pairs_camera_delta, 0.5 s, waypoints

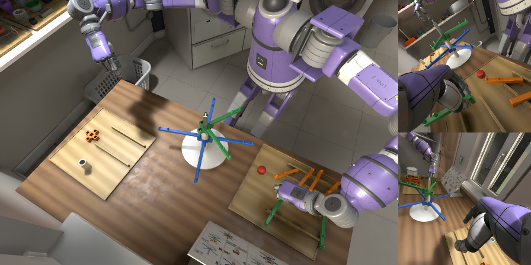R -296 -232 843, 27 52 81, 24 77 -58, 29, tips 15 16 124, 15 77 126, 7 43 74, -10 40 66. L 304 222 811, 4 44 90, 77 56 -30, 7, tips 15 -36 124, 24 -58 125, 7 -58 125, -10 -43 56. Base. Camera 918, -1 -51 -86

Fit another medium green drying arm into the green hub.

R: position x=+0 y=+0 z=+0 rotation rx=-0.1 ry=+0.0 rz=+0.0 grip=-1 thumb thumb_x=+0 thumb_y=+0 thumb_z=+0 index index_x=+0 index_y=+0 index_z=+0 ring ring_x=+0 ring_y=+1 ring_z=+0 | L: position x=-159 y=-47 z=-44 rotation rx=+0.6 ry=+6.8 rz=+13.1 grip=-7 thumb thumb_x=+3 thumb_y=-24 thumb_z=-10 index index_x=-2 index_y=+11 index_z=-5 middle middle_x=-1 middle_y=+12 middle_z=-6 ring ring_x=+0 ring_y=+0 ring_z=+0 | base forward=+0 left=+0 turn_left=+0.0
